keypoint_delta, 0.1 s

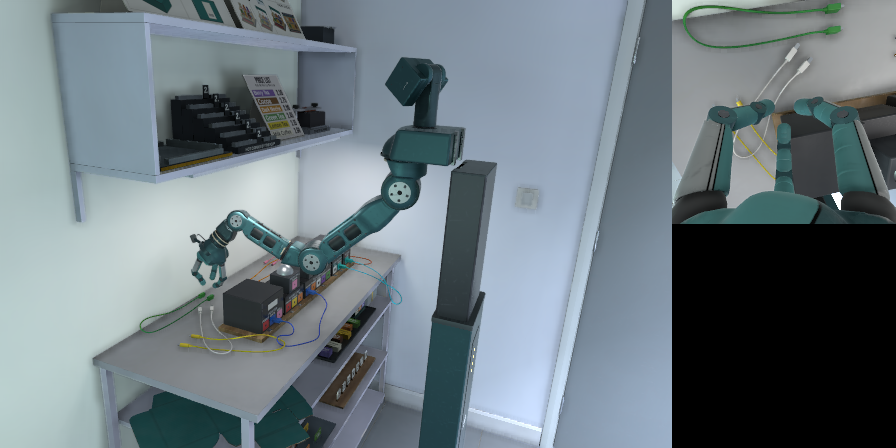R -388 668 1470, -18 95 24, 88 5 46, 28, tips 0 -22 152, 20 11 152, -20 11 152. Base. Camera 1671, 1 30 95, 100 -4 0

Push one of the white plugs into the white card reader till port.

R480500535529505512526498497t500499500i500500500m499500500 B500500500
